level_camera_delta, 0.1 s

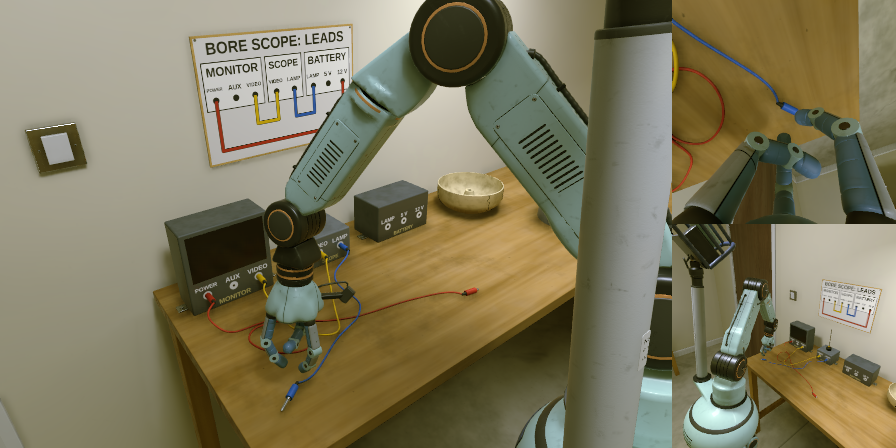R -88 562 601, -6 99 -15, -29 -16 -94, 31, tips 0 28 102, 20 11 146, -17 10 147. Base. Camera 629, -1 45 89, 100 3 0

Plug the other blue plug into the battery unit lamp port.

R501532502500500500499t500500500i500500500m500499499 B500500500
